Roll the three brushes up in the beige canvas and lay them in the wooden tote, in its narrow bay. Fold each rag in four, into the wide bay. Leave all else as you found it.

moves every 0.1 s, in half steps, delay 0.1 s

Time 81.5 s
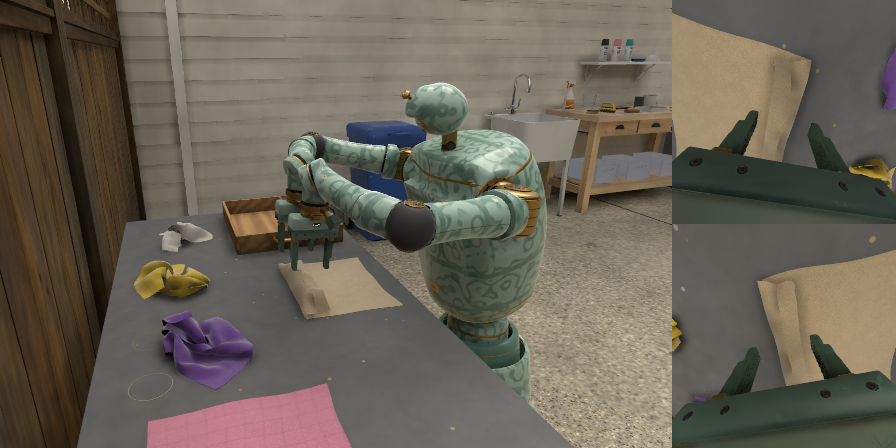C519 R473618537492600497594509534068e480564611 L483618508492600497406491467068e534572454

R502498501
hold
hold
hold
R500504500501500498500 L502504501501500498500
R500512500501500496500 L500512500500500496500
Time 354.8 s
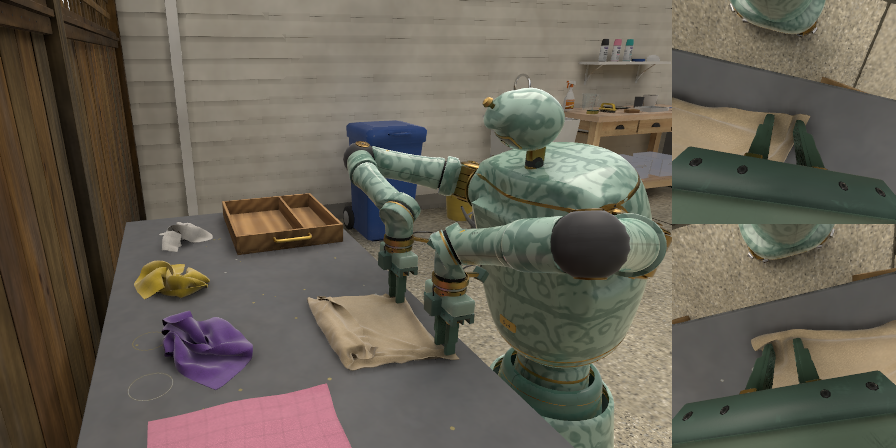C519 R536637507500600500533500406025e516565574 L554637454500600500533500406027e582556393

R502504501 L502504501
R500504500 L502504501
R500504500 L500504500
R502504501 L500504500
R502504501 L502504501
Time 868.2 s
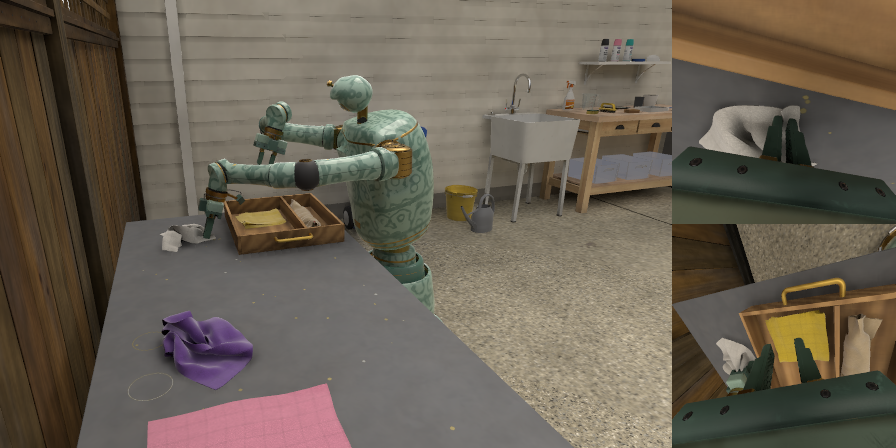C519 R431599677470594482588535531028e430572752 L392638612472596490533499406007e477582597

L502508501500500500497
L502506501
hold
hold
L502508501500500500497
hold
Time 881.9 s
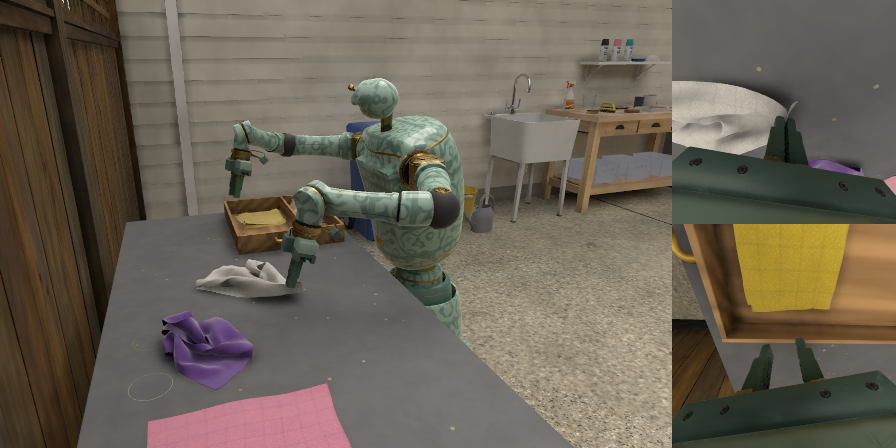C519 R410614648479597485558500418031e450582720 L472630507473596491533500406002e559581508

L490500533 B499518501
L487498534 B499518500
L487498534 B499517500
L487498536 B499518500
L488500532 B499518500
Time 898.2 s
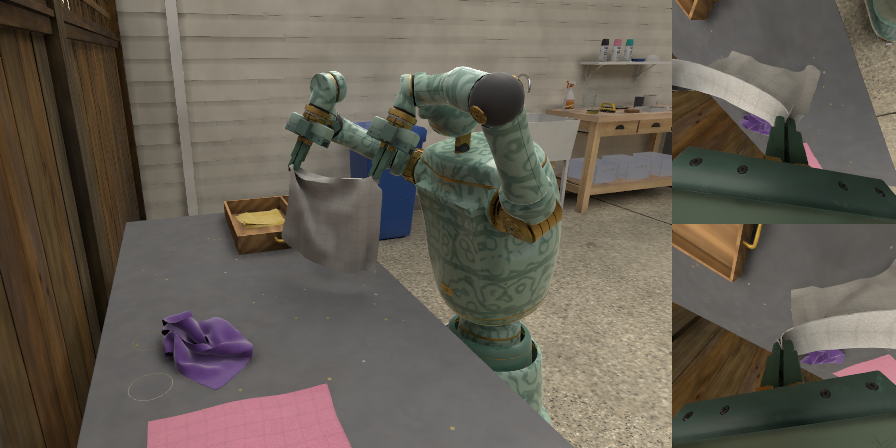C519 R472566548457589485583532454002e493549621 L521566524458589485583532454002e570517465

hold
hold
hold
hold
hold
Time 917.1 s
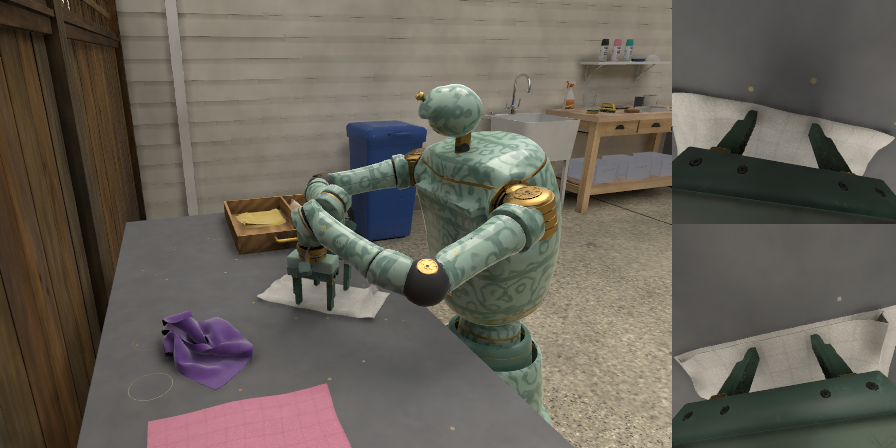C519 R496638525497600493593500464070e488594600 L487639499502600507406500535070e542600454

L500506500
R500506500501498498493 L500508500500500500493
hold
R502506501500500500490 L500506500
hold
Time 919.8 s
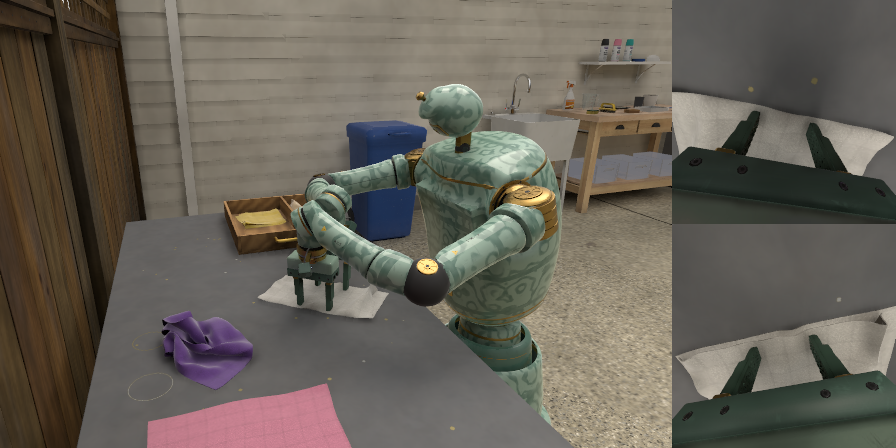C519 R497638525497600493594500465066e488594600 L487639499503600506406500535064e542600454

L500508500500500500497
hold
L500506500
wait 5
R500508500
hold
R500506500 L500506500502500501503
hold
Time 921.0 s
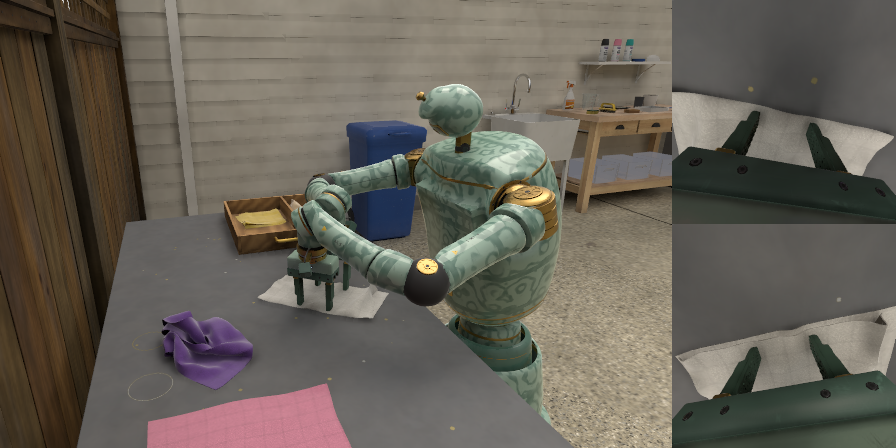C519 R497638525497600493594500465066e488594600 L487639499502600506406500535063e542600454

hold
L500506500500500500497
hold
hold
R500508500 L500508500
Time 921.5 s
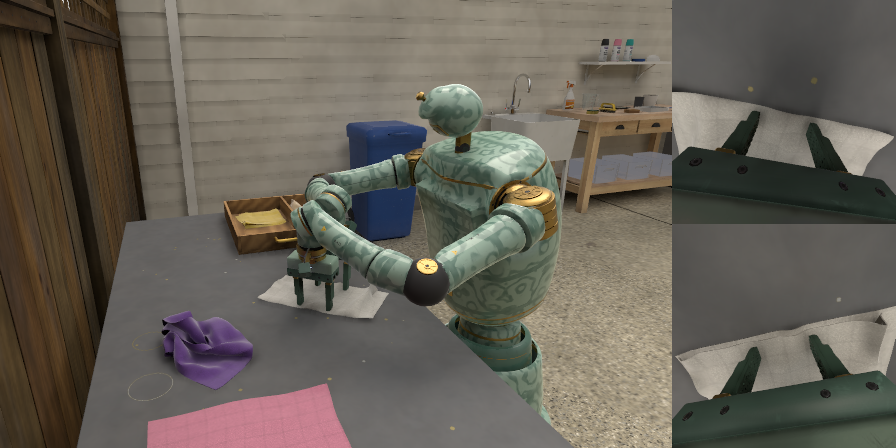C519 R497638525497600493594500465066e488594600 L487639499503600506406500535063e542600454

hold
L500506500
R500506500 L500506500502498501503
hold
L500508500500500500497
hold
L500506500
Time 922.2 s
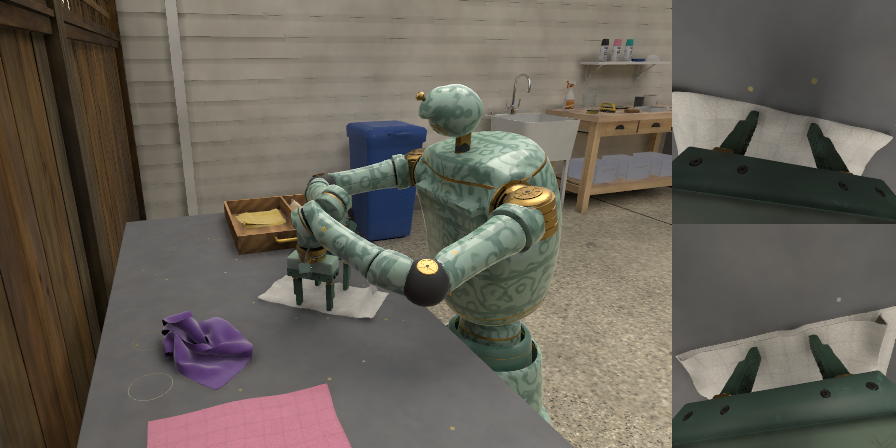C519 R497638525497600493594500465066e488594600 L487639499503600506406500535063e542600454

R500508500500500500493 L500506500502500501496
hold
R500506500499500497490
hold
R500506500501500498509
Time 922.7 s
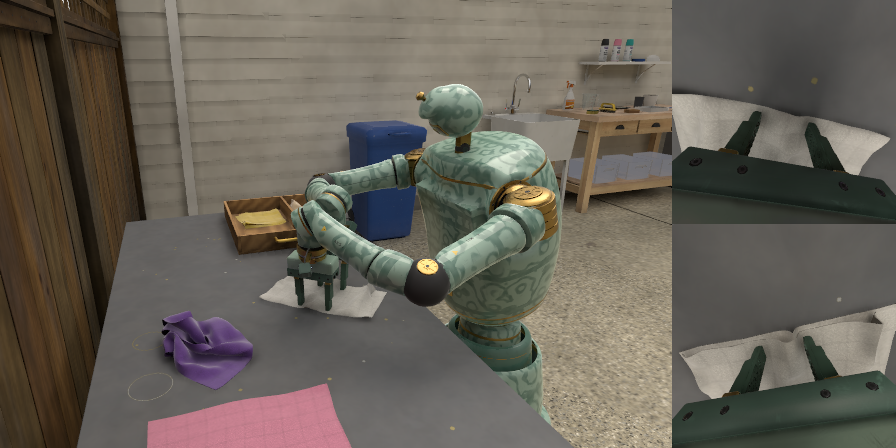C519 R496638525497600493594500465051e488594600 L487639499503600507406500535060e542600454

R500506500500500500500
hold
L500508500
R499506502501500498494 L500508500499500502494
L500506500
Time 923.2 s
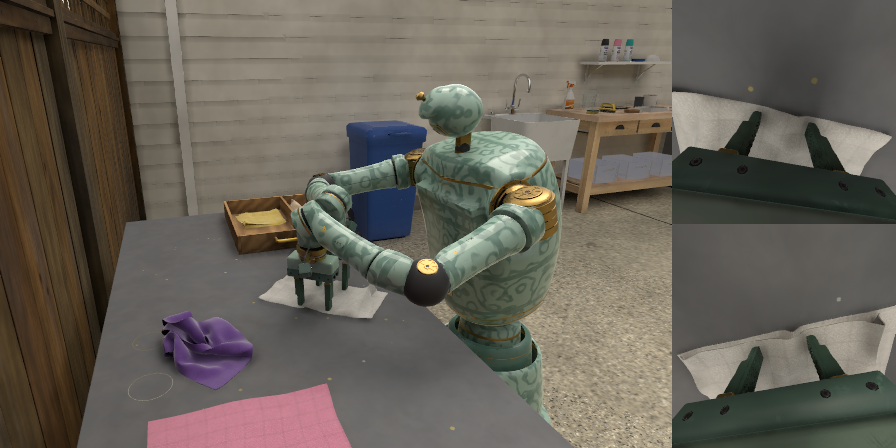C519 R497638525497600493594500465060e488594600 L487639499503600507406500535060e542600454

R500508500
L500506500502500501500
R500506500498500499496 L500506500502500501496
hold
R500506500501500498494 L498508499500500500494
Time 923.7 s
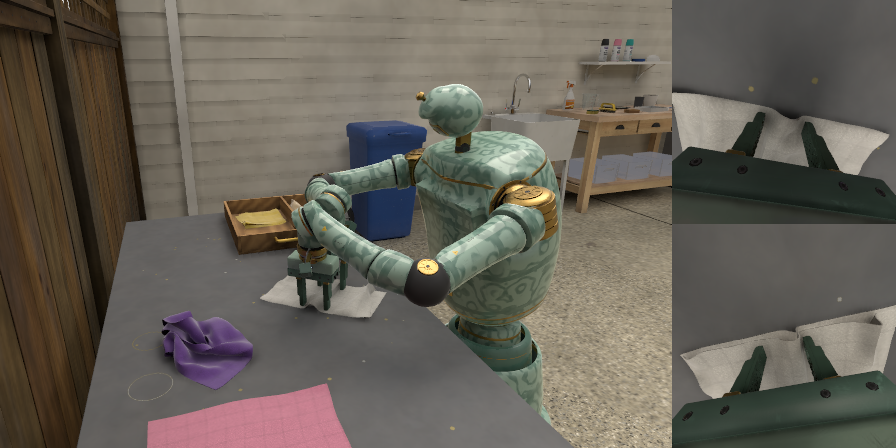C519 R496638525497600493594500465050e488594600 L487639499502600507406500535050e542600454

R500506500501500498500
R502508501500500500496 L500506500502500501496
hold
R500506500501500498494 L500506500500500500495
R500506500
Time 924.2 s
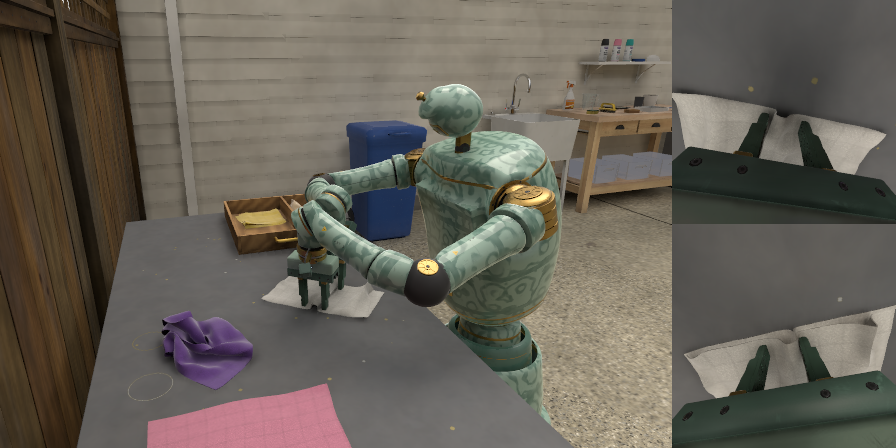C519 R496638525497600493594500465035e488594600 L487639499502600507406500535036e542600454

R500506500498500499496 L500506500499500502495
L500506500
R502506501500500500494 L500506500502500501495
hold
R500508500501500498496 L500508500500500500495
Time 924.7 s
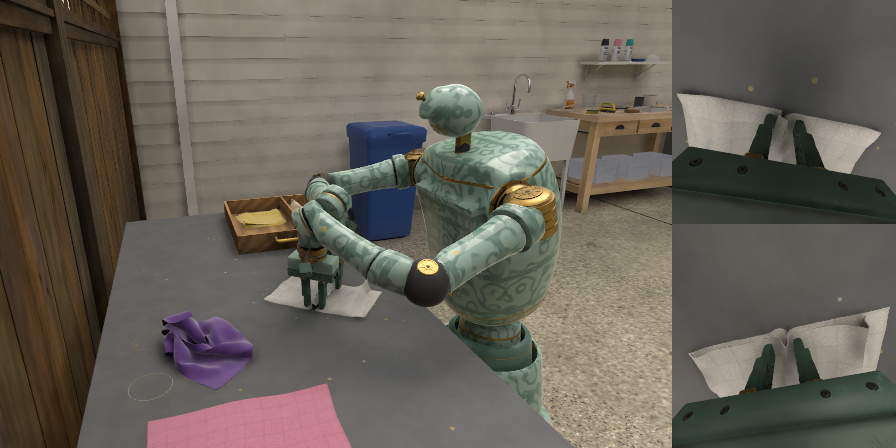C519 R496638525497600493594500465026e488594600 L487639499502600507406499535027e542600454

R500506500
R500506500500500500494 L500506500500500500495
hold
R500508500500500500495 L500506500500500500495
R500506500
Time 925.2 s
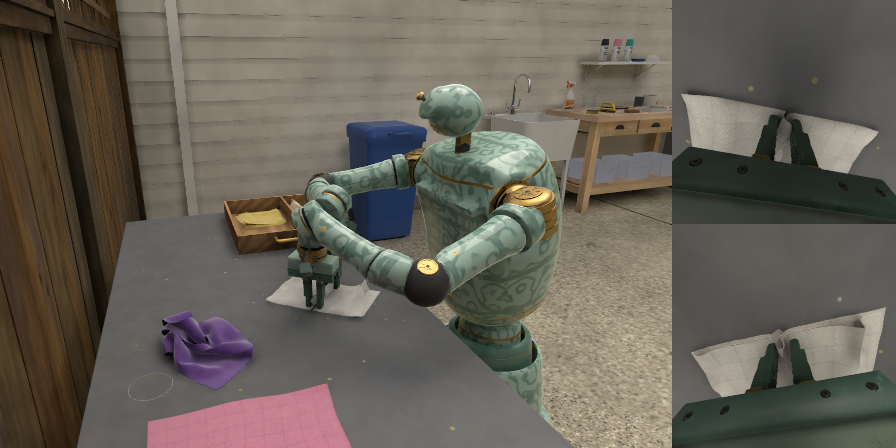C519 R496638525497600493594500465013e488594600 L487639499502600507406500535013e542600454

R500506500501500498495 L498506499500500500495
hold
L501506498500500500497
hold
R500506500500500500497 L501506498500500500497
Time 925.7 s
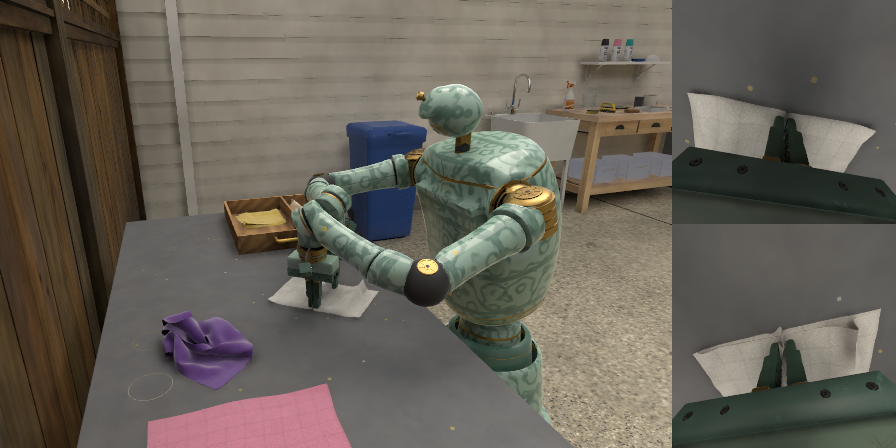C519 R496638525498600494594500465008e488593599 L487639499502600507406499535003e542600454

hold
L501508498
L501508498500500500504
R499506502500500500497
L501506498
hold
R499506502500500500504
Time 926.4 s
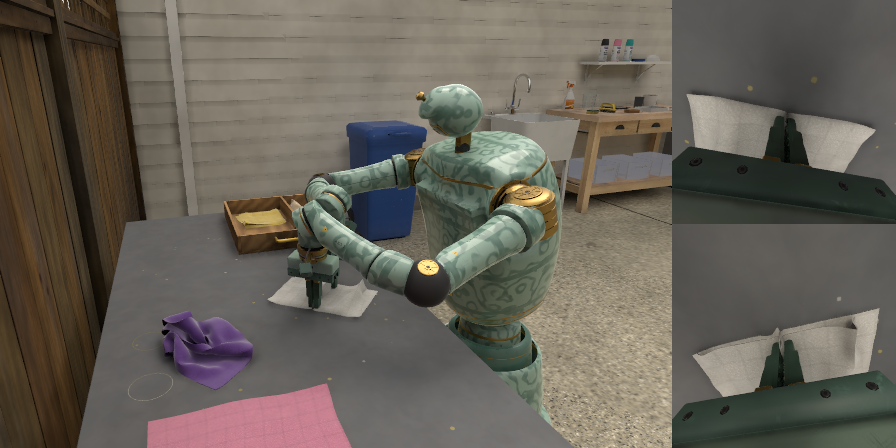C519 R496638525498600493594500465004e488594600 L487639499501600507406499535003e542600454

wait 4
R500504500 L501504498
R499500502 L501498498
R499490502 L501490498499500497500
R499480502 L501480496
R502468501 L501468498
R502462501 L501460498
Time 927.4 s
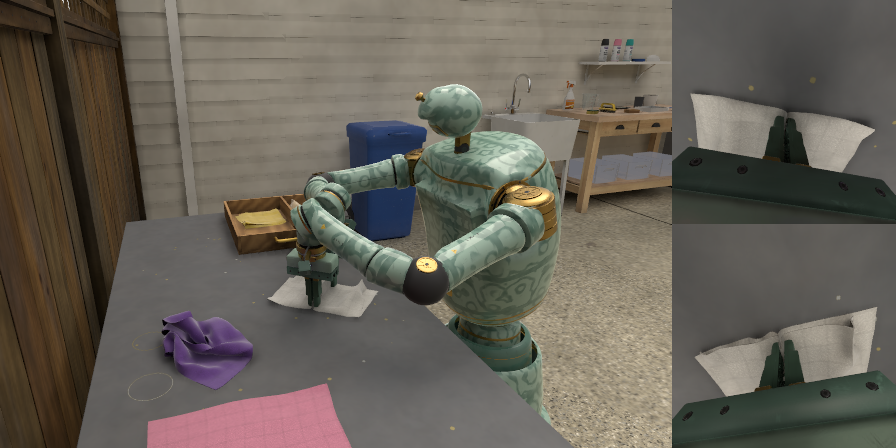C519 R496636525497600493594500465004e488592600 L487637499503600507406500535003e542598454

R500456500 L500456500
R500452500 L500452500
R502448501 L503448499
R502446501 L503444499498500499500
R500444500 L502444501
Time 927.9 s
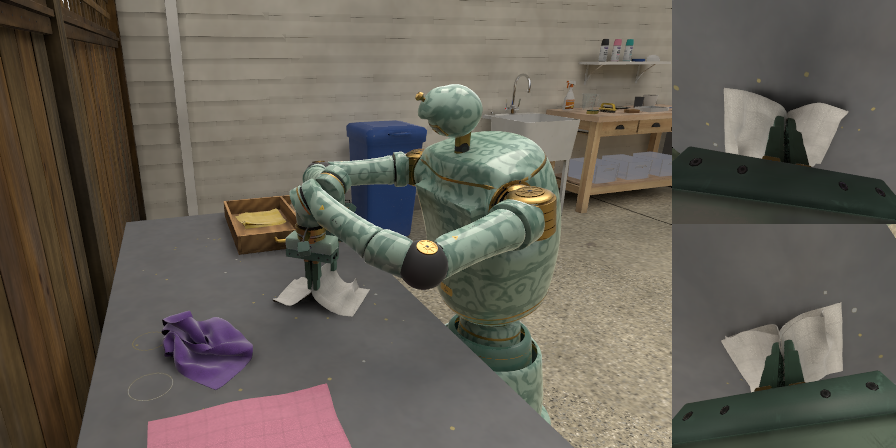C519 R496625525497600493594500465004e487582599 L487625499502600507406500535003e540589453

R500444500501498498500e502462494 L500444500
R496444500502496501500e502464494 L498444499502498501500
R489446500501494503500 L496446499501494503500
R478448500502488505500 L490450498500488504500
R470450501502482507500 L484452498502482507500
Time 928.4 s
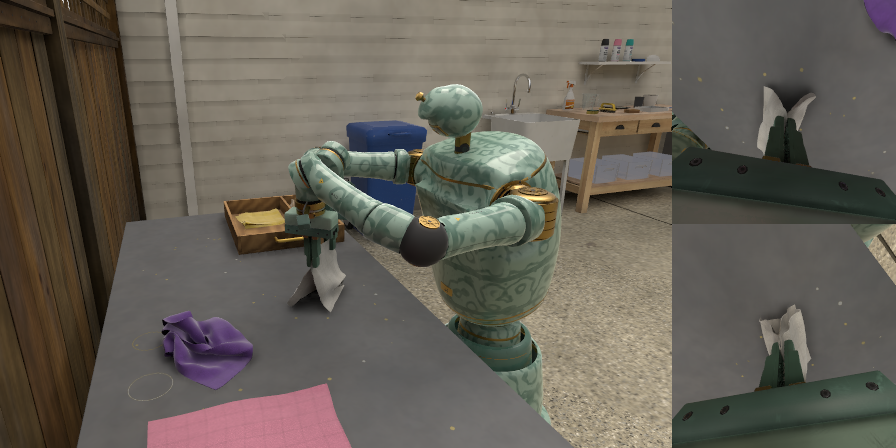C519 R495610525497600494594501467004e487572598 L486611499502600507405499533003e540578453

R459452502501478509500 L480452497503478510500
R452456501502474511500 L477454493502474511500
R447462499502472511500 L472460494502472511500
R444466496501472513500 L471466493501472513500e497488507
R440474494501474515500e501512485 L466474494501474515500
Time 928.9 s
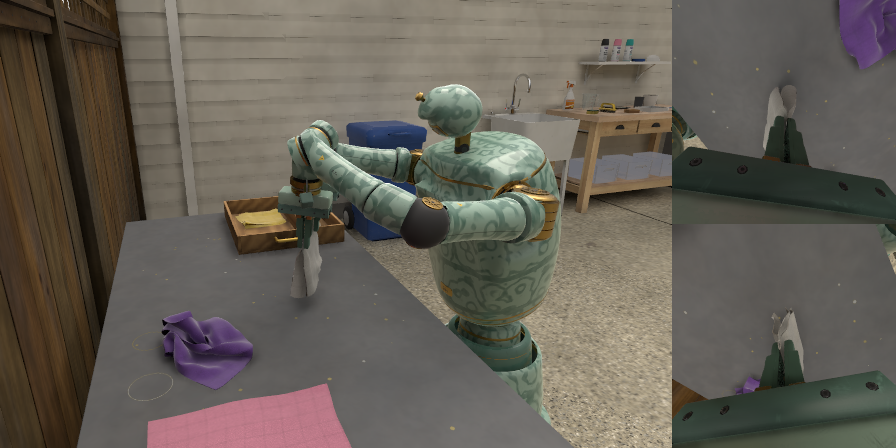C519 R482598525490599494599509490004e488566596 L479598497491599507401490510003e539569454

R437480491498474516500e499522485 L462480492499474515500
R433484490498472516500e499528480 L459482491499472515500
R431486489497472518500 L459482491498472516500
R434486488497472518500 L460482491498472516500
R437484487497474518500 L463482490498474516500
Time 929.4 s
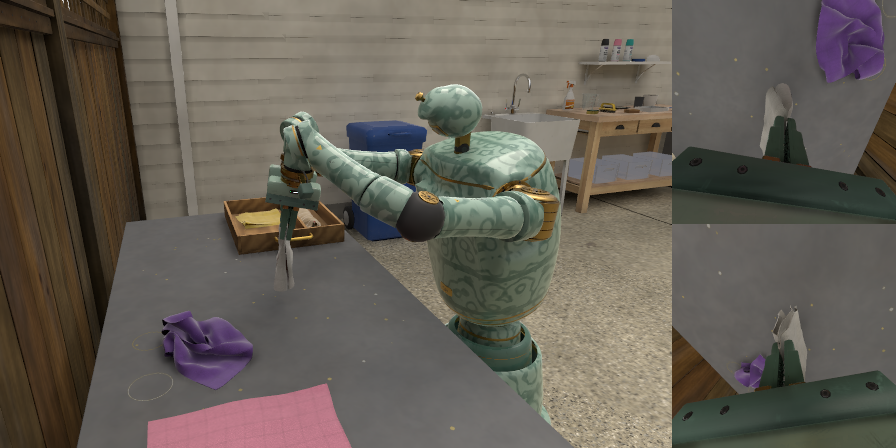C519 R467593522480597490597521512004e489571592 L470594495479598503403479488003e538568457

R440486488498476516500 L465486491498476516500
R448490491499480515500 L469488492499478515500
R464492493498486510500 L479490494498484510500
R478494496499490508500 L488492498500490506500
R490496498 L496496499
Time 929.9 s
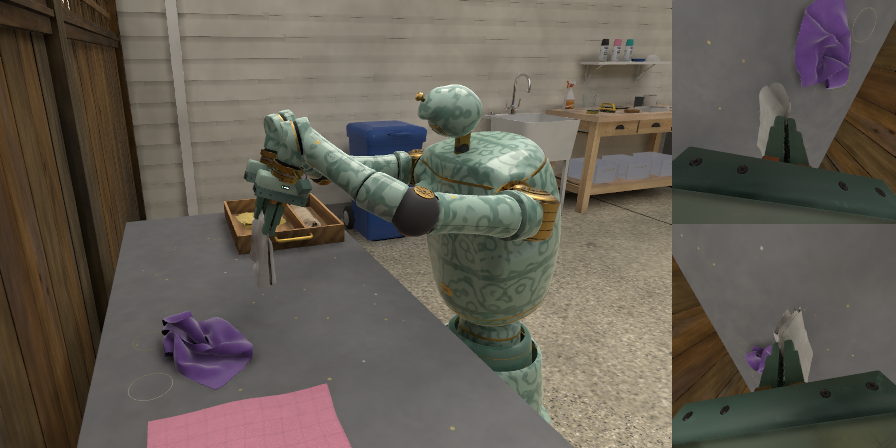C519 R453590519472595483590532530004e490575587 L461590492467594496410467470003e537567460

hold
hold
L502498501
hold
B500499500
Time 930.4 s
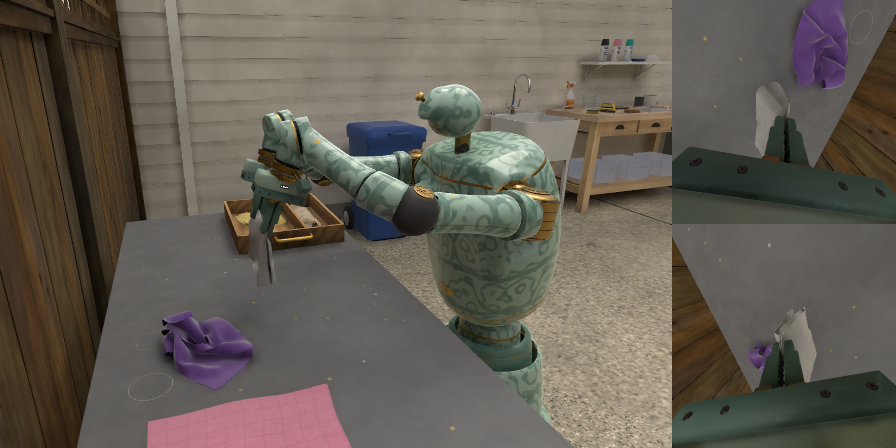C519 R451589519470594482588534532004e490575586 L461590492466594496411466468003e536567461

B501494500
B501485500
B502475500
B503465500
B504456499
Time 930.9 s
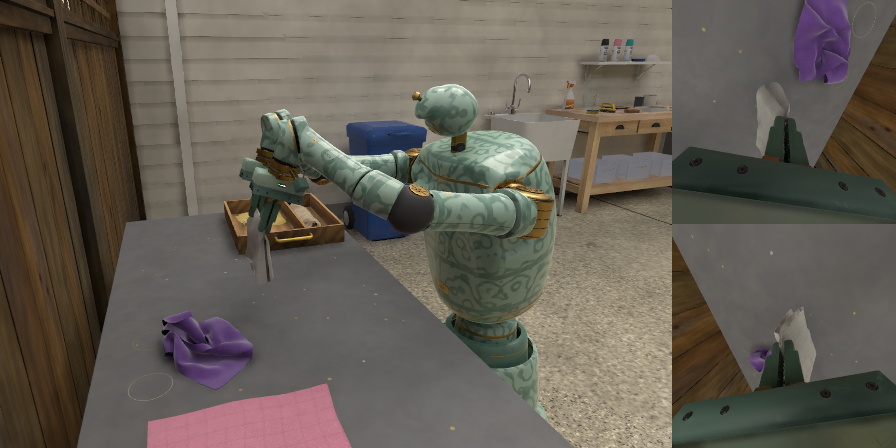C519 R449589524470594483588534532004e487575591 L458590497466594496411466468003e534567466

B504449499
B505442500
B506436500
B506432499
B506430499
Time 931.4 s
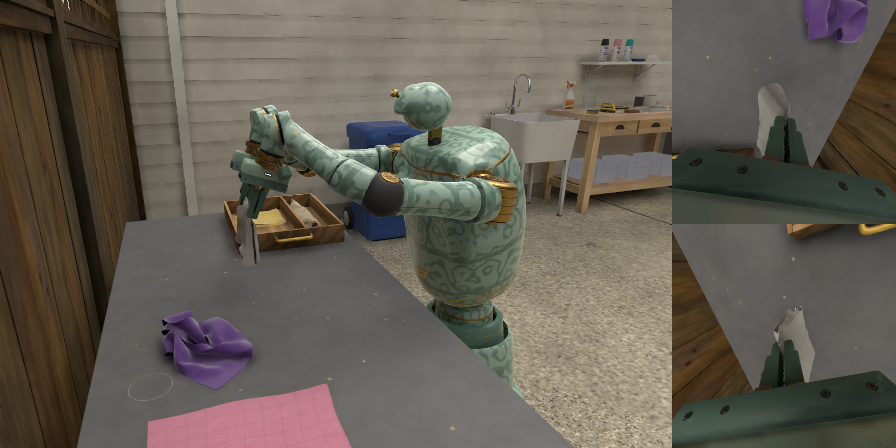C519 R438589549470594483588534532004e476575617 L447590523466594496411466468003e522566491

B506428499
B506429499
B506431500
B506434500
B505439499
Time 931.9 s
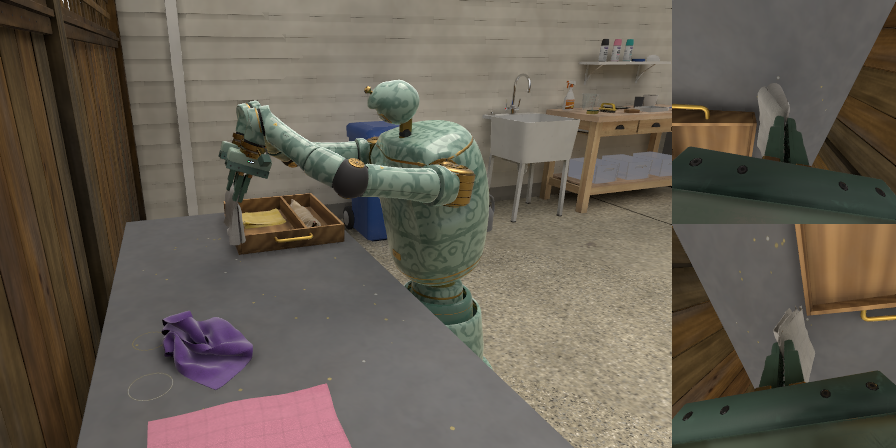C519 R420589587470594482589534532004e458576657 L430590560466594495411466468003e504566531

B505445499
B504452499
B503460500
B503468500
R503498499 B502478500
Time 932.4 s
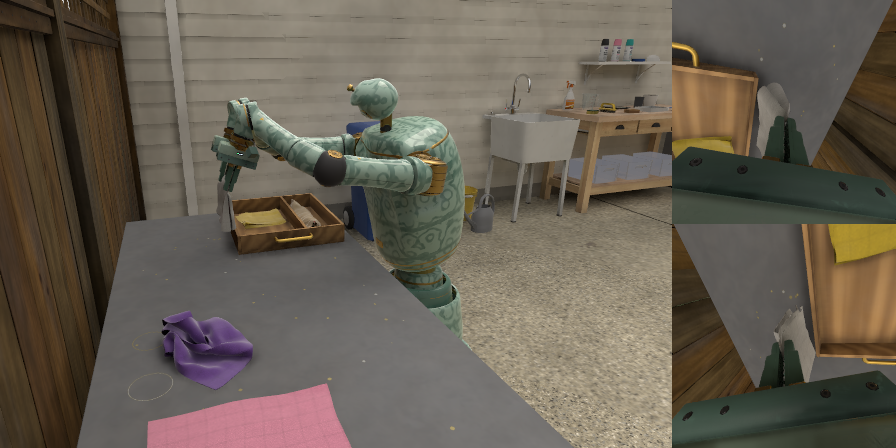C519 R410590609470594483589534532004e449576676 L420590583466594496411467468003e495566550

B501489500
hold
hold
hold
hold
